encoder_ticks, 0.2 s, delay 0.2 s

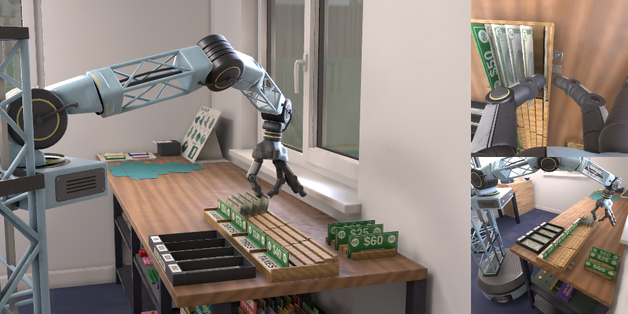R joints 24 73 46 56 -41 72 50, 913 -58 95, -11 9 -99, 79 -59 -14, 13, tips 0 -19 176, 30 125 157, 0 17 178, -30 125 157. Torso joints 517. Base. Camera -819 -1223 539, 79 59 -15, 60 -80 0
2324,2878,2566,2688,1582,2862,2621,13,0,-19,176,30,125,157,0,17,178,-30,125,157,517,0,0,2048

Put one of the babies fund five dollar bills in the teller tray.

2324,2878,2566,2689,1582,2862,2621,1,0,-11,175,30,124,158,0,11,178,-30,125,157,517,0,0,2048
